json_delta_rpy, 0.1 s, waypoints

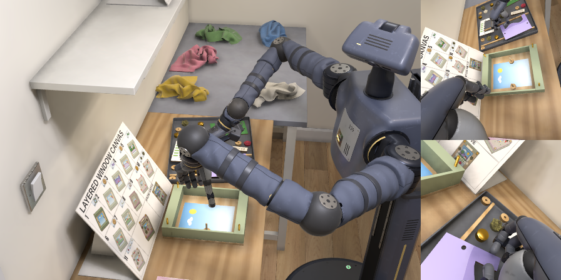R 493 -292 34, 2 9 -100, 100 5 2, 7, tips 18 31 107, 18 61 108, 6 44 65, -10 42 58, -22 41 53. L 562 187 311, -17 20 -97, -19 95 23, 96, tips 15 12 123, 21 -106 124, 4 -106 125, -13 -107 122, -28 -104 102. Base. Camera 653 1139 1165, -9 -81 -59, -99 13 -2

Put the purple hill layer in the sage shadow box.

{"right": {"position": {"x": 0.1, "y": -0.1, "z": 45.8}, "rotation": {"roll": 0.0, "pitch": 0.1, "yaw": 0.0}, "grip": 0.00, "thumb": {"thumb_x": 0.0, "thumb_y": 9.0, "thumb_z": -5.0}, "index": {"index_x": 2.0, "index_y": -11.0, "index_z": -6.0}, "middle": {"middle_x": 0.0, "middle_y": 0.0, "middle_z": -2.0}, "ring": {"ring_x": 0.0, "ring_y": 1.0, "ring_z": -2.0}, "little": {"little_x": 0.3, "little_y": 0.1, "little_z": -0.3}}, "left": {"position": {"x": -0.3, "y": -0.3, "z": -0.2}, "rotation": {"roll": -0.1, "pitch": 0.0, "yaw": 0.4}}}
